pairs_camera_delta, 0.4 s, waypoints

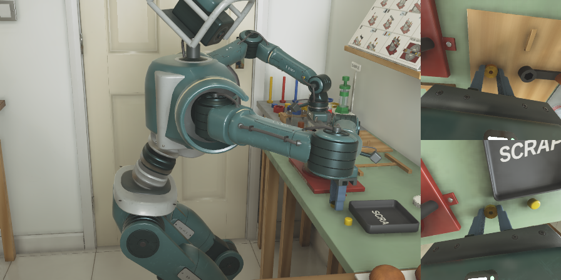R 330 164 1260, -1 94 33, 12 33 -94, 27. L 361 11 1670, -1 94 33, 0 -33 94, 27. Base. Camera 579, 1 -94 -33

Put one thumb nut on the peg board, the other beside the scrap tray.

R: rotation rx=+0.4 ry=-0.1 rz=+0.1 grip=+15 | L: position x=+0 y=+0 z=+0 rotation rx=-0.2 ry=-0.5 rz=+0.0 grip=+10 | base forward=+0 left=+0 turn_left=+0.0
